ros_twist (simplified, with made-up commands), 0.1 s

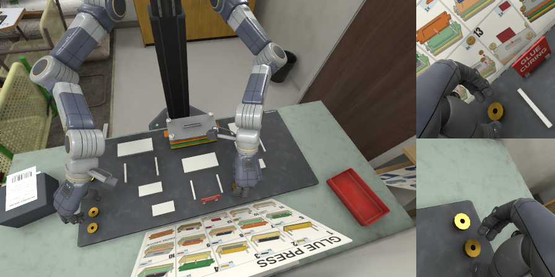R 667 -356 52, 0 0 -100, 64 -77 0, 35, tips 15 22 124, 24 72 126, 7 72 125, -10 40 66, -22 39 59. L 698 94 53, 0 0 -100, -98 17 0, 35, tips 15 -22 124, 24 -71 126, 6 -72 126, -10 -40 66, -21 -39 60. Base. Camera 870 -79 654, -51 18 -84, 25 97 5

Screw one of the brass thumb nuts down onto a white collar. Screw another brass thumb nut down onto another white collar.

right_twist: {linear: {x: 0.014, y: 0.003, z: -0.058}, angular: {x: 0.00, y: 0.00, z: 0.00}}
right_gripper: {position: 0.025}
right_thumb: {thumb_x: 0.000, thumb_y: 0.000, thumb_z: 0.000}
right_index: {index_x: 0.000, index_y: -0.011, index_z: 0.000}
right_middle: {middle_x: 0.000, middle_y: -0.009, middle_z: 0.000}
right_ring: {ring_x: 0.000, ring_y: 0.000, ring_z: 0.000}
right_little: {little_x: 0.000, little_y: 0.000, little_z: 0.000}
left_twist: {linear: {x: 0.006, y: -0.001, z: -0.061}, angular: {x: 0.00, y: 0.00, z: 0.00}}
left_gripper: {position: 0.023}
left_thumb: {thumb_x: 0.000, thumb_y: 0.000, thumb_z: 0.000}
left_index: {index_x: 0.000, index_y: 0.012, index_z: 0.000}
left_middle: {middle_x: 0.000, middle_y: 0.011, middle_z: 0.000}
left_ring: {ring_x: 0.000, ring_y: 0.000, ring_z: 0.000}
left_little: {little_x: 0.000, little_y: 0.000, little_z: 0.000}
cmd_vel: {linear: {x: 0.000, y: 0.000}, angular: {z: 0.00}}
